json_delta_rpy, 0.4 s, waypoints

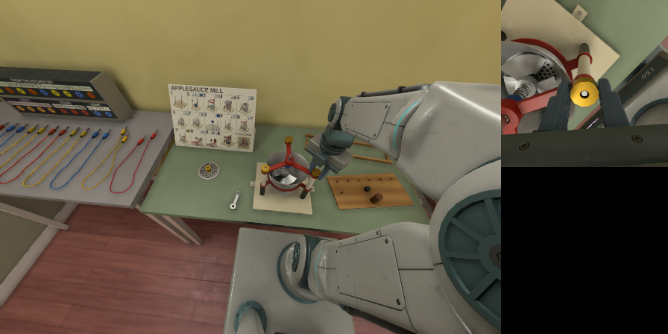R 326 -20 199, 0 0 -100, -71 -70 0, 29. Base. Camera -4 159 651, 58 7 -81, 12 -99 0

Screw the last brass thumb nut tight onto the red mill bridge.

{"arm": {"position": {"x": -0.1, "y": 0.5, "z": -0.1}, "rotation": {"roll": 0.0, "pitch": 0.0, "yaw": -46.2}, "grip": 0.13}, "base": {"forward": 0.1, "left": 0.0, "turn_left": 0.0}}
